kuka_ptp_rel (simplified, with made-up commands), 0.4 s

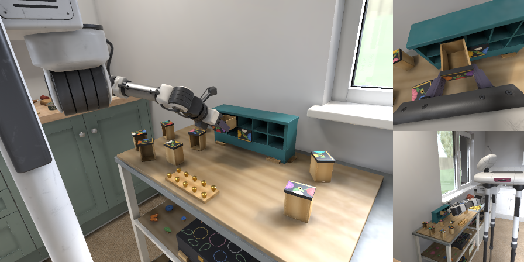R joints -77 88 109 143 -23 -67 -82, 692 28 133, 77 0 -64, 0 -100 0, 59. Torso joints 650. Base. Camera 99 -490 427, 63 69 -36, 71 -70 -8

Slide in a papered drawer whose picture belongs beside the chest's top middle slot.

PTP_REL {A1 0.76, A2 -0.47, A3 -0.42, A4 -1.62, A5 -0.16, A6 0.77, A7 0.35}
GRIP(44.0)
